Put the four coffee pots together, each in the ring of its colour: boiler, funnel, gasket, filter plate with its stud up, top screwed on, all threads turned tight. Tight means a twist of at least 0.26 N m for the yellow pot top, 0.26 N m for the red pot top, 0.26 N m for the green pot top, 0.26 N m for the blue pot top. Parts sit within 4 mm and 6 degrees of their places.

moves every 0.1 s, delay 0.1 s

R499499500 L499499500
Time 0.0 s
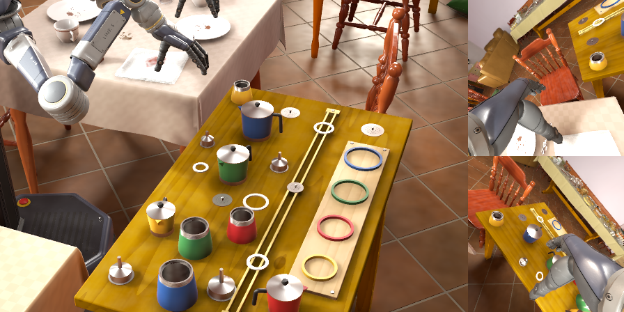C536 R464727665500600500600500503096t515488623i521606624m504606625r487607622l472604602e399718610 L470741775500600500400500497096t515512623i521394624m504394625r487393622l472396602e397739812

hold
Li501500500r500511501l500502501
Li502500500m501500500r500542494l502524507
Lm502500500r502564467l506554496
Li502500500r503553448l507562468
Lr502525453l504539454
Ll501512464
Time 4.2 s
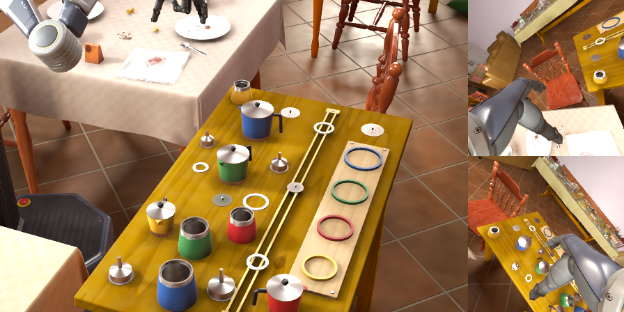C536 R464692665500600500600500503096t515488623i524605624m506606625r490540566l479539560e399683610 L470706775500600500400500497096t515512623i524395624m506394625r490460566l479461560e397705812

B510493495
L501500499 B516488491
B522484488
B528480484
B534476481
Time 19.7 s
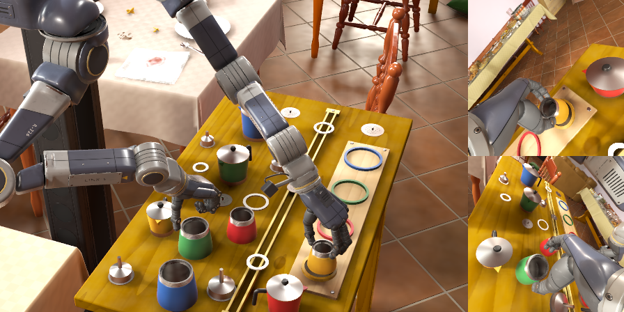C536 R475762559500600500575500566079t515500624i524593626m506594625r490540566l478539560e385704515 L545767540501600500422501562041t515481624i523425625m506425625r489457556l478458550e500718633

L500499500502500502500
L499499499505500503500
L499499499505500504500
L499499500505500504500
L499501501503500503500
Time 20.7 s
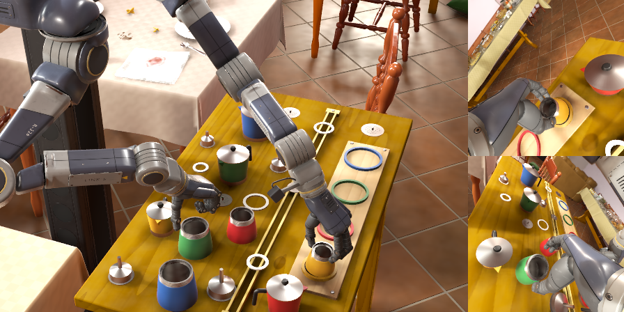C536 R475762559500600500575500566079t515500624i524593626m506594625r490540566l478539560e385704515 L545769539494600508422491562041t515481624i523425625m506425625r489457556l478458550e501712626

L497503504497500496500
L497503504497500496500
L497502503498500497500e501504506
L499501502
hold
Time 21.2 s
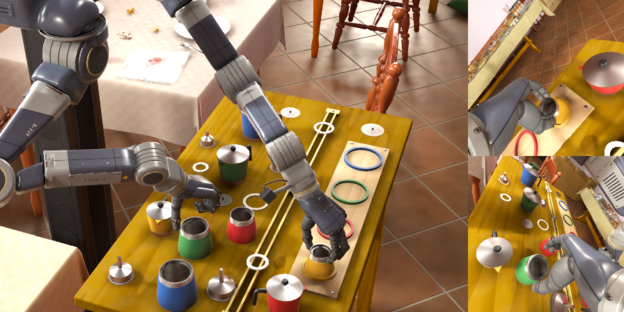C536 R475762559500600500575500566079t515500624i524593626m506594625r490540566l478539560e385704515 L544771540500600503422498562041t515481624i523425625m506425625r489457556l478458550e500717631

hold
L499501502t502473493i498513497m500513496
Lt501488498i499506499m500506499
Lt500501500i500499500m500499500
Lt500502500i500498500m500498500
Lt500503500i500497500m500497500
Lt500503500i500496500m500496500
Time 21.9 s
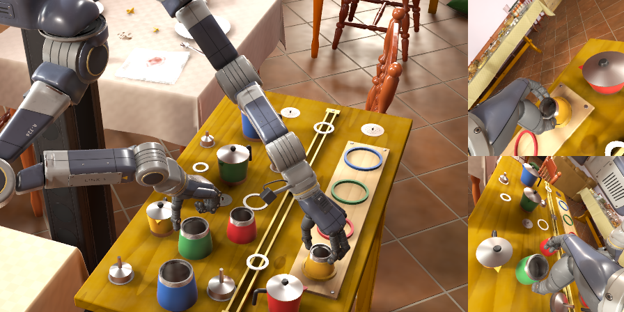C536 R475762559500600500575500566079t515500624i524593626m506594625r490540566l478539560e385704515 L544771540500600503422498562046t515483624i523423625m506423625r489457556l478458550e500716631

Lt500508500i500492500m500492500r500502504l500502503
Lt500506500i500495500m500495500r500501503l500501503
Li500498500r500502507l501502506
Lr500500504l501501503
Lr500500504
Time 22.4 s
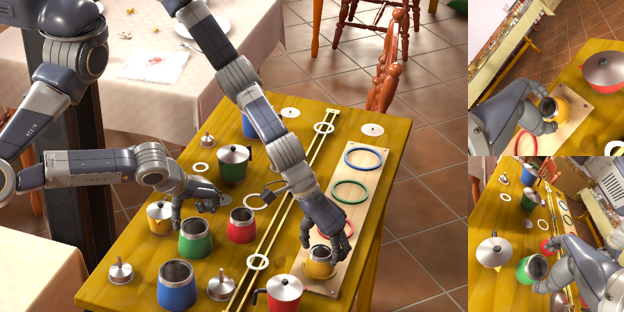C536 R475762559500600500575500566079t515500624i524593626m506594625r490540566l478539560e385704515 L544771540500600503422498562059t515490624i523416625m506417625r490459561l478460555e500717631

L500492501499500500500r500500502l500500502
L500484501498500500500r500500502
L499482502498500500500r500500502
L499484502t500499500l500500502
L499489501499500500500r500501501
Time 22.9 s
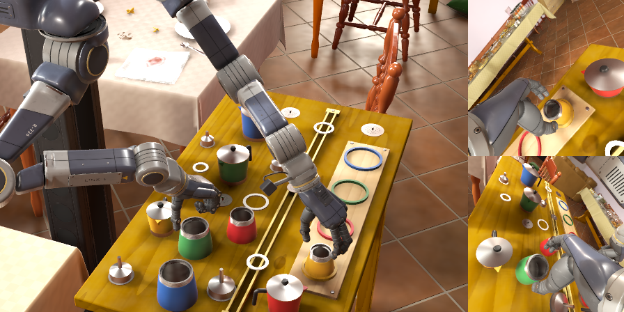C536 R475762559500600500575500566079t515500624i524593626m506594625r490540566l478539560e385704515 L544765540500600501422500562059t515490624i523417625m506417625r490459564l478460558e501717632

Ll501500501
Lr500501501
Ll501501501
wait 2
R500508501t500501500i500501500e506496494
R500517501t500509501i500497500m500496500r500500499l500500499e510493490
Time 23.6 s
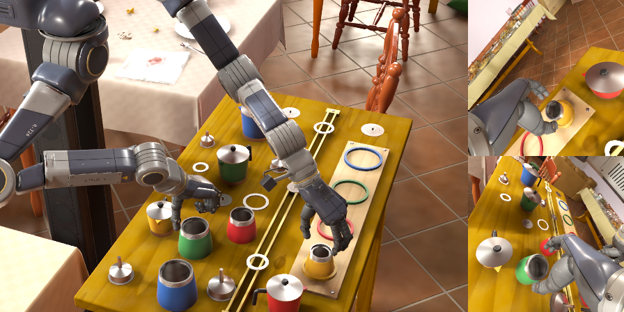C536 R475762559500600500575500566079t515500624i524593626m506594625r490540566l478539560e385704515 L544764540500600500422500562058t515490624i523417625m506417625r490460566l479461560e501717633

R500518500499500501500t500503500i500498500m500497500r500501500l501500500e508497493
R499513501t500509500i500496500m500495500r500500499l501500499
R499507502t501519499i500491500m500490499r500500497l501500498
Rt500497500i500499500m500501500r500500501l500500501
R500499501500500499500i500502500m500503500r500500501l500500501
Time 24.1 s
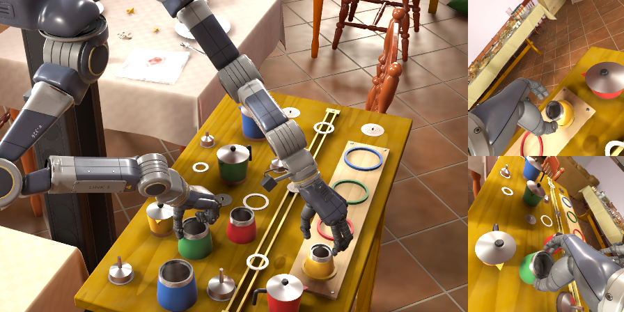C536 R475770559499600499575501566063t515510625i524589626m506588625r490540565l479539559e388703512 L544764540500600500422500562058t515490624i523417625m506417625r490460566l479461560e501717633

Rt500502500i500499500m500498500
Rt501520498i500491500m500489499r500500498l500500498
Rt502534494i499484499m500483497r500500497
Rt500499499i500501499m500499500r500500501l500500501
Rt500510499i499495500m500493500r500501500l501500500
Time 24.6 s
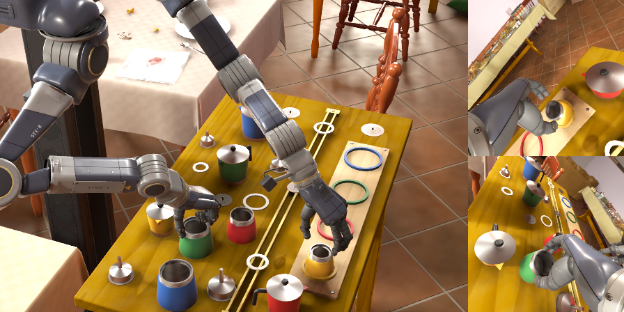C536 R475770559500600500575500566057t516514625i524586626m506586625r490540564l479539558e387703513 L544764540500600500422500562058t515490624i523417625m506417625r490460566l479461560e501717633

Rt501522496i499489499m500488498r500501498l500501498
Rt502532493i499485499m500484497r500500497l501500497
Rr500500497l501500497
Rt502533493i499483499m500482497r500500497l501501498
Rl500500498
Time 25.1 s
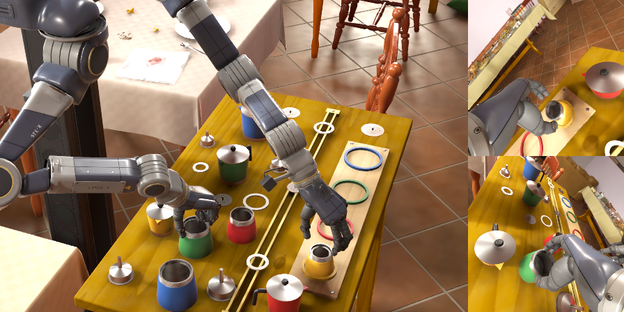C536 R475770559500600500575500566056t515514624i524585625m506585625r490540562l479539556e387703513 L544764540500600500422500562058t515490624i523417625m506417625r490460566l479461560e501717633

Rr500500497l500500498
Rt502533492i498484498l500500498 L500499503
Rr500501497l500501498 L501499512
R499498501 L502498524500501500500
R499488501 L505497539500502501500
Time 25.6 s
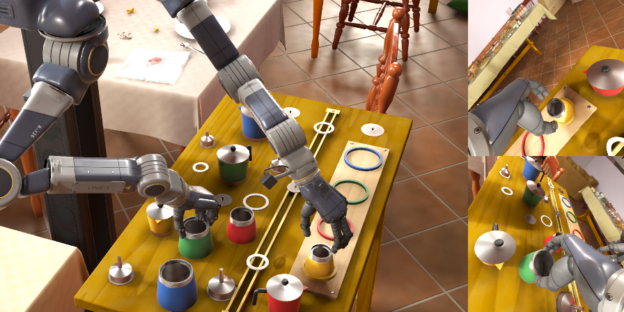C536 R475770559500600500575500567056t515513624i524584625m506584625r491541558l479541553e387703513 L545764543500600500422500562058t515490624i523417625m506417625r490460566l479461560e501718634

R500476502t503533492m500483496r499501499l500501499 L507497550500503501500
R503461503500502500500 L507497558500503500500
R508451505500504500500 L507497561500503500500
R524458514500505500500r500501499l500500499 L507497561500503500500e482518540
R541472523500506500500 L508498561500503500500e480515536
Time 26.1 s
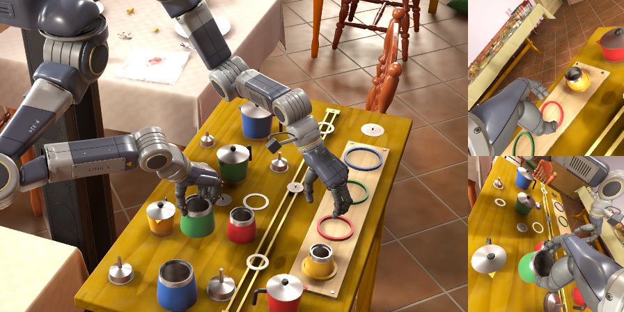C536 R478752561500600500577500563056t515513624i524584625m506584625r490542557l478542551e388699510 L549762572500600500425500566058t515490624i523417625m506417625r490460566l479461560e496730655

R552487528500507500500 L509498561500503500500
R556499529500508500500 L509498562500503501500
R556504530500507500500 L508497562501503501500
R555506530500507500500 L507497562501503500500
R554506530499507499500e564506519 L507497561500503500500
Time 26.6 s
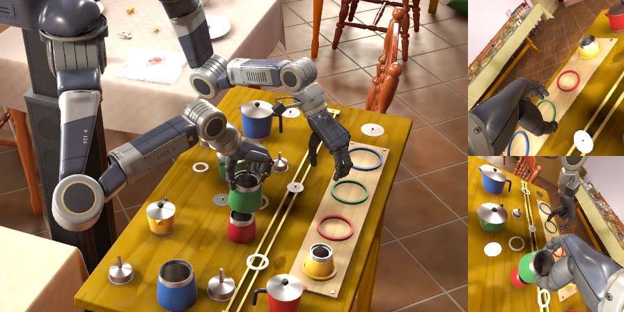C536 R507748575499600500585501553056t515513624i524584625m506584625r490543556l478542551e424712510 L553761605500600500429500570058t515490624i523417625m506417625r490460566l479461560e483737671

R554506529499507499500e560500521 L508497561500503500500
R556506529500507499500e556496525 L508497561501503500500
R556507529500507499500e553493528 L507497560501503500500
R556506528500507498500e550489531 L507497556501503500500
R556506528500507498500e547487534 L506497549500503500500
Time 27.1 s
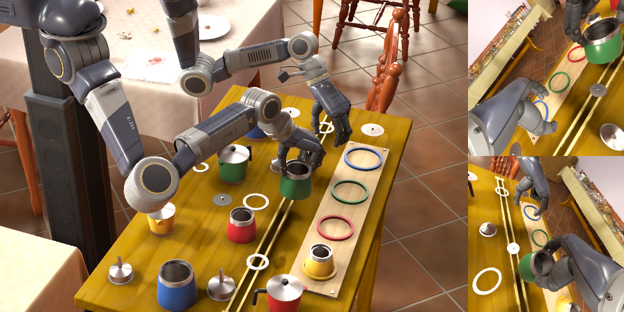C536 R537752591498600500591502541056t515513624i524584625m506584625r490543556l478542551e457712523 L558759638500600499433500574058t515490624i523417625m506417625r490460566l479461560e474739676

R556506527499506498500e544485539 L504498536500503500500
R555508527499506498500e540483543 L502499523
R550511524500507498500 L501499511
R542515519500507498500 L499499503
R525517509500506498500
